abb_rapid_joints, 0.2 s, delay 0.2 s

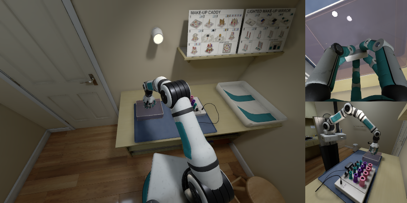R joints -31 53 77 0 50 -4, 615 329 96, 0 0 -100, 83 56 0, 22, tips 0 -16 147, 25 -8 147, 14 20 147, -10 14 147, -31 -10 146. Torso joints 745. Base. Camera 20 201 868, 64 10 -76, 16 -99 0
MoveAbsJ [-30.6,52.7,76.6,0.0,50.5,-3.5], vmax, fine, tool0;
g_MoveTo 22.2;
Set_thumb [0.0,-16.0,147.3];
Set_index [24.5,-8.5,146.6];
Set_middle [14.1,20.1,147.0];
Set_ring [-9.8,13.6,146.6];
Set_little [-30.7,-10.0,146.4];
Set_torso [745.5];
Set_base [0.0,0.0,0.0];

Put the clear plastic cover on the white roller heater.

MoveAbsJ [-30.6,52.7,76.5,0.0,50.5,-3.5], vmax, fine, tool0;
g_MoveTo 0.0;
Set_thumb [0.0,1.7,137.2];
Set_index [4.2,-1.2,134.9];
Set_middle [0.9,1.5,134.5];
Set_ring [3.6,-5.0,133.0];
Set_little [-10.1,-3.0,136.3];
